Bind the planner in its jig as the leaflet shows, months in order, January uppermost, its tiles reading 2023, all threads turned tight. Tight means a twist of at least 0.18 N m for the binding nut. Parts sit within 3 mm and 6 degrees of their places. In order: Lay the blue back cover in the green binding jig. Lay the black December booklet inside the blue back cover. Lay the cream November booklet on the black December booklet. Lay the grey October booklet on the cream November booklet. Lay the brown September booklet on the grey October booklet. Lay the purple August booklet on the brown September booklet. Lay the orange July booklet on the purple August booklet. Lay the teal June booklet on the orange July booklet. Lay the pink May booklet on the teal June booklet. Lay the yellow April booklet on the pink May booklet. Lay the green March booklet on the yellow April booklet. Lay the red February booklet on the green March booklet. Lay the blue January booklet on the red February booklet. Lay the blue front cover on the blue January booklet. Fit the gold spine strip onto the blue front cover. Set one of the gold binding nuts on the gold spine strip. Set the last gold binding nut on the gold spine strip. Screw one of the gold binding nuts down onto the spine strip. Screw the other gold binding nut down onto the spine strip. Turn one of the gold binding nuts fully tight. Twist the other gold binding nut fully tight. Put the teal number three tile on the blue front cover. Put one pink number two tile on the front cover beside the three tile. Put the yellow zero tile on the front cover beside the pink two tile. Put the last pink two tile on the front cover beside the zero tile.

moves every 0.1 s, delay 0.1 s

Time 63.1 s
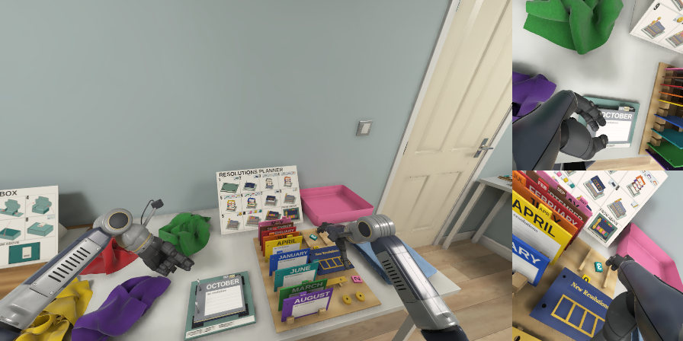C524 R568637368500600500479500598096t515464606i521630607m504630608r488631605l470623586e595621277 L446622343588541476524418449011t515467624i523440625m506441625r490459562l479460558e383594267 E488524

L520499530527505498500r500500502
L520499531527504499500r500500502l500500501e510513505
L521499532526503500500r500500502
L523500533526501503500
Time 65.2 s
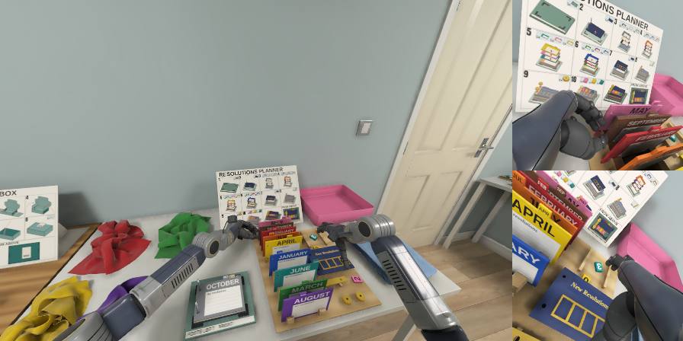C524 R568637368500600500479500598096t515464606i521630607m504630608r488631605l470623586e595621277 L496636387581556518521500402011t515467624i523440625m506441625r490459566l478461560e416610286 E488524

L512507501
L508504501
L504502500
Lt500496500i501502500m500503500
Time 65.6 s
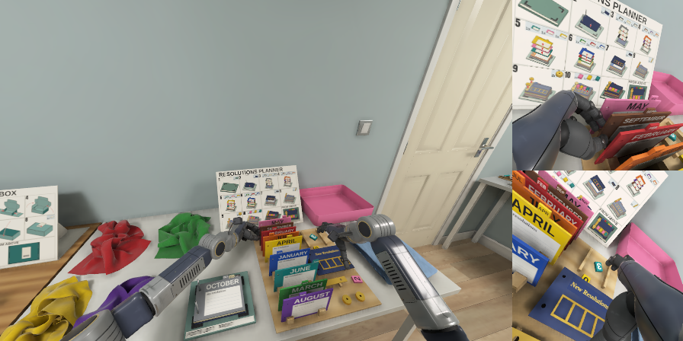C524 R568637368500600500479500598096t515464606i521630607m504630608r488631605l470623586e595621277 L500639388581556518521500402011t515467624i523441625m506441625r490459566l478461560e420610288 E488524

L501500499t500495500i501503501m500504501
hold
Lt500495500i500504500m500504500
Lt500501500i500506500m500506500
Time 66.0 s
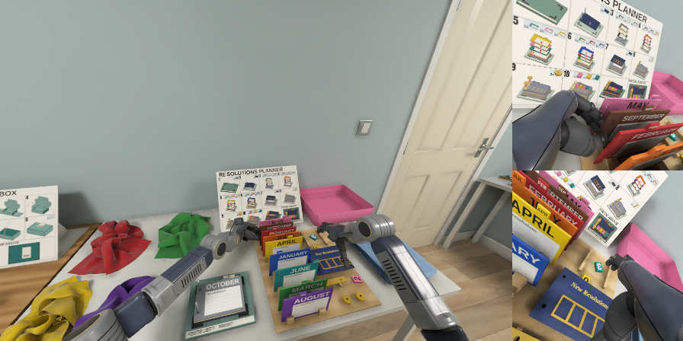C524 R568637368500600500479500598096t515464606i521630607m504630608r488631605l470623586e595621277 L501640388581556518521500402004t515463624i524444626m506444626r490459566l478461560e421610288 E488524

Lt501497499i499502499m500502499
Lt501491497i498504498m500503498r500500498l501500498
Lt502482493i498504497m499504496r500500497
Lt502482493i499506497m499506496l501500497
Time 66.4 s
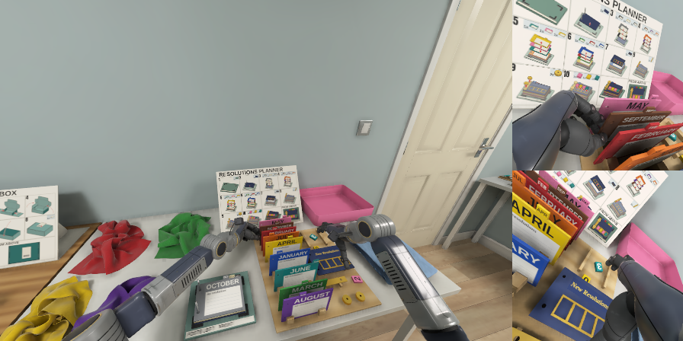C524 R568637368500600500479500598096t515464606i521630607m504630608r488631605l470623586e595621277 L501640388581556518521500402001t515463624i523446625m506446625r490459565l478461560e421610288 E488524

Li499508497m499507497r500500497
L498498498r500500497l501500497
L494494497t502485494
L490490496m500507496r500500497l501499498
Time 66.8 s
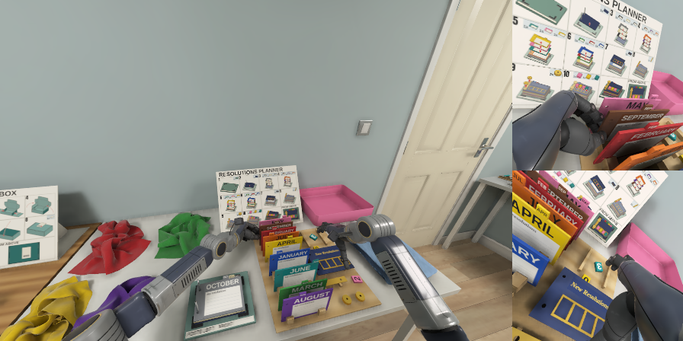C524 R568637368500600500479500598096t515464606i521630607m504630608r488631605l470623586e595621277 L501639388581556518521500402000t515460624i524446625m505446625r490460562l479461556e421610288 E488524

L483484495l500500498e485495497
L475479493e479494494
L466478491m500507497r500499497l500500498e475495490
L461479490e473497487
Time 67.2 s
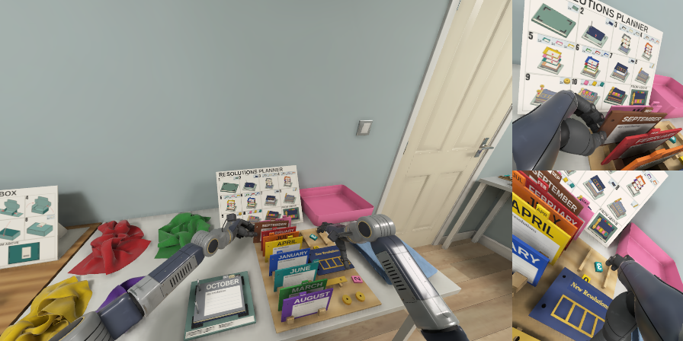C524 R568637368500600500479500598096t515464606i521630607m504630608r488631605l470623586e595621277 L493633386581556518522500402000t515460624i524446625m506446624r490460559l479461554e414609286 E488524

L457479489e473498484
L455480489r500499499l500499499e474497483
L457482487497500499500
L462485483493500499500
